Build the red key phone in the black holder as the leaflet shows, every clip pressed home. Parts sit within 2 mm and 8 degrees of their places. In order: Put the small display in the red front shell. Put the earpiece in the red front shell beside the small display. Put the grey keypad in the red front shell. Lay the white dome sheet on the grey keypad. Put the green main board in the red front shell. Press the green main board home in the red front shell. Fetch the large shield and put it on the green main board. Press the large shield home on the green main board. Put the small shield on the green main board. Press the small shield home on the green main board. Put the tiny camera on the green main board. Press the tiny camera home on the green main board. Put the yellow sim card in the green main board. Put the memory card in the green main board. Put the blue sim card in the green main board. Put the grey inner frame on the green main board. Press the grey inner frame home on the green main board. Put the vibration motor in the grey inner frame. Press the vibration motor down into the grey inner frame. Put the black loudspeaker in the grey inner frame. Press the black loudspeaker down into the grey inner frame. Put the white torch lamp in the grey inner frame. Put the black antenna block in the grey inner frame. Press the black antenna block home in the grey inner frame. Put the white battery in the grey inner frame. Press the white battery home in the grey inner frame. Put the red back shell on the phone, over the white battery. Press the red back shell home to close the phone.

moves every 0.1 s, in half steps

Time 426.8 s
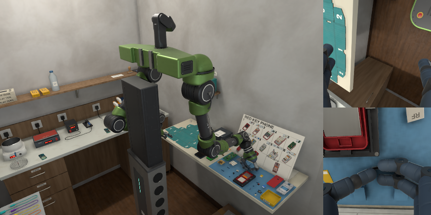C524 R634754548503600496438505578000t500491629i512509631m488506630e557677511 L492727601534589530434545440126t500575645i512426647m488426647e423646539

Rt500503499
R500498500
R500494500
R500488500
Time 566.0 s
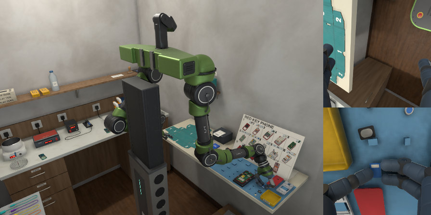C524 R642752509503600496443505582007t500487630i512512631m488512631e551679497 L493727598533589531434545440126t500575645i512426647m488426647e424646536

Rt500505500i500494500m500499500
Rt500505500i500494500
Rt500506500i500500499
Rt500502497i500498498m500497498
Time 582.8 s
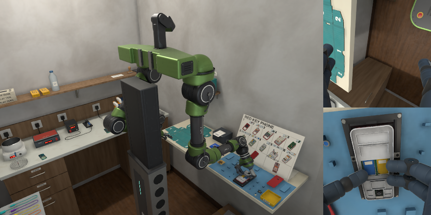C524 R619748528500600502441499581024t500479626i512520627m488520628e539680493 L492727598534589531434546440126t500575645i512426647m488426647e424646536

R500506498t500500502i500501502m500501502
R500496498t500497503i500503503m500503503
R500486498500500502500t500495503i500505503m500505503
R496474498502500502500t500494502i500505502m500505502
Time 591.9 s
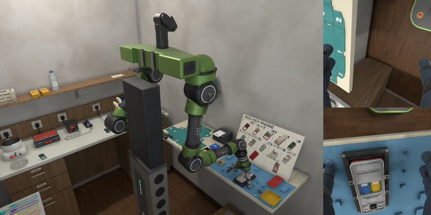C524 R608746524489598516439481577126t500424645i512574646m488574647e528679487 L493727598533589530434545440126t500575645i512426647m488426647e424646536

R490492495t500502501
R494486498
R502480502t500501500
R508482504
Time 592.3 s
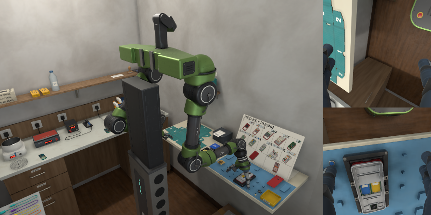C524 R607744523489598515441481579126t500426646i512574646m488574647e528679487 L493727598534589531434545440126t500575645i512426647m488426647e424646536

Rt500499499
hold
hold
hold
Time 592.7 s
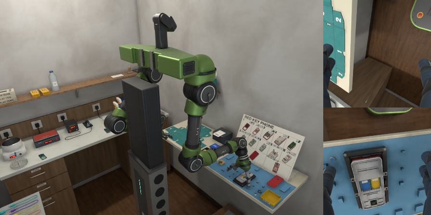C524 R608743523489598515442481579126t500425645i512574646m488574647e529679487 L493727598533589531434545440126t500575645i512426647m488426647e424646536

hold
R507498486500488500500
R518496471498476498500
R527496455496464496500
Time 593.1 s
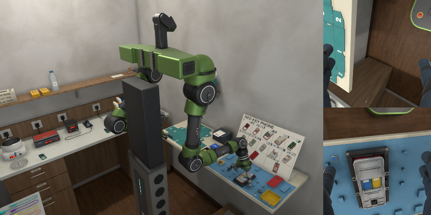C524 R609743522488598515438481577126t500425645i512574646m488574647e528679487 L493727598534589531434545440126t500575645i512426647m488426647e424646536

R533496446494456496500
R535496442494452496500
R536496440494450494500
R533498442496452494500
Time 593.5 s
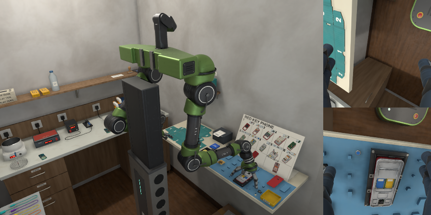C524 R614742514487599510422484560126t500425645i512574646m488574647e527679488 L493727598533589531434545440126t500575645i512426647m488426647e424646536

R531500446496456494500
R527500455498466494500
R520504467498474496500
R511518481498484498500
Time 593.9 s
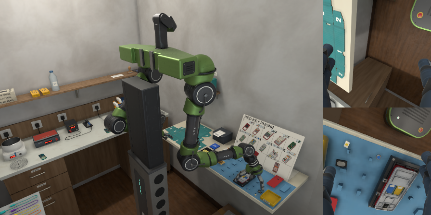C524 R618742506488599506411487543126t500425645i512574646m488574647e526679490 L493727598533589531434545440126t500575645i512426647m488426647e424646536

R505530490
R502532496
R500524498
R500514500
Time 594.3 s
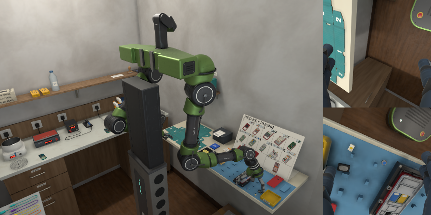C524 R619747505488599505409487540126t500425645i512574646m488574647e526679490 L493727598533589531434545440126t500575645i512426647m488426647e424646536

hold
hold
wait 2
R498500502
R496500504
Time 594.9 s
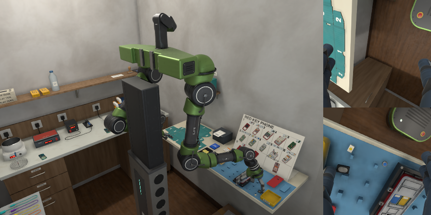C524 R619747505489599505409488540126t500425645i512574646m488574647e526679490 L493727598533589531434545440126t500575645i512426647m488426647e424646536

R492500506
R490500505
R488500507
R488500507
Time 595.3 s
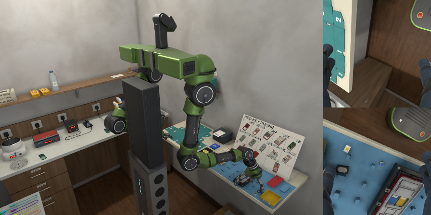C524 R618748506489599505409488540126t500425645i512574646m488574647e525679490 L493727598533589531434545440126t500575645i512426647m488426647e424646536

R490498505
hold
R496500498
R498500494
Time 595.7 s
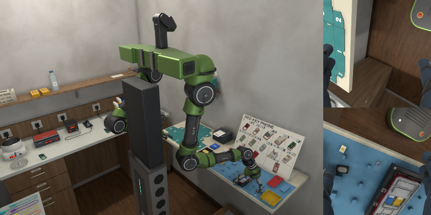C524 R616747506489599505409488540126t500425645i512574646m488574647e524679489 L493727598533589531434545440126t500575645i512426647m488426647e424646536

R498500494
R496500494
R494500500
R492500504
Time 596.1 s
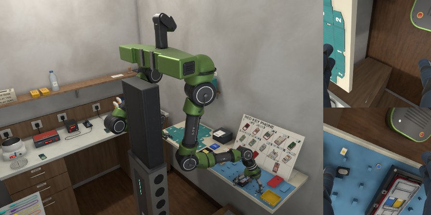C524 R616747505489599505409488540126t500425645i512574646m488574647e523678489 L493727598533589531434545440126t500575645i512426647m488426647e424646536

R487500511
R485500515
R483500521
R483498521
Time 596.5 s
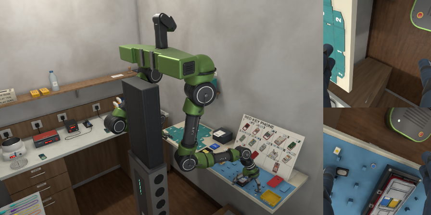C524 R614748507489599505409488540126t500425645i512574646m488574647e522678488 L493727598533589531434545440126t500575645i512426647m488426647e424646536

R487498517
hold
R498496504
R502492500
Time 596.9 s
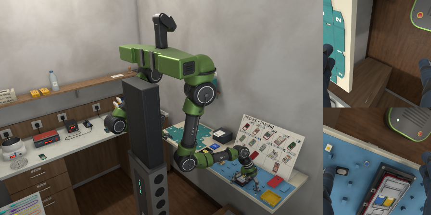C524 R612747509489599505409488540126t500425645i512574646m488574647e522678488 L493727598534589531434545440126t500575645i512426647m488426647e424646536

R504484500
R508478502
R506480504
hold
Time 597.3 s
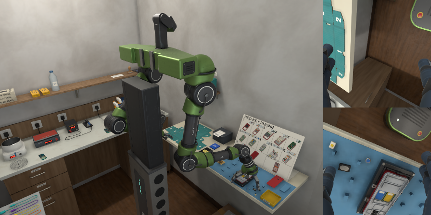C524 R613745509489599505409488540126t500425645i512574646m488574647e522678488 L493727598533589531434545440126t500575645i512426647m488426647e424646536

hold
hold
hold
R497504520
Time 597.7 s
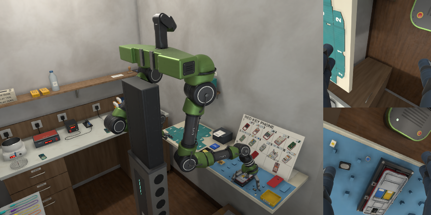C524 R613744510489599505409488540126t500425645i512574646m488574647e522678488 L493727598533589531434545440126t500575645i512426647m488426647e424646536

R496510536
R496514538
R497516526
R497514512
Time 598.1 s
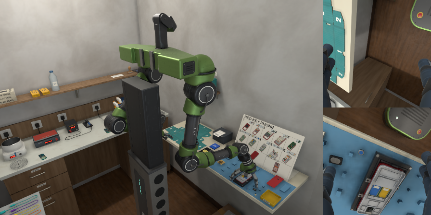C524 R613746515489599505409488540126t500425645i512574646m488574647e524678487 L493727598533589531434545440126t500575645i512426647m488426647e424646536

R498512504
hold
R500504500
hold
hold
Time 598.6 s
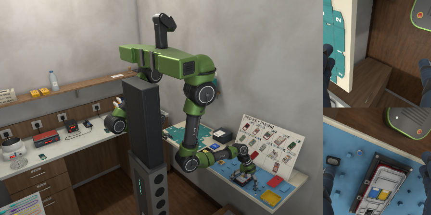C524 R613747515489599505409488540126t500425645i512574646m488574647e524678487 L493727598533589531434545440126t500575645i512426647m488426647e424646536

R496500498
R492500496
R486500491
R483500487
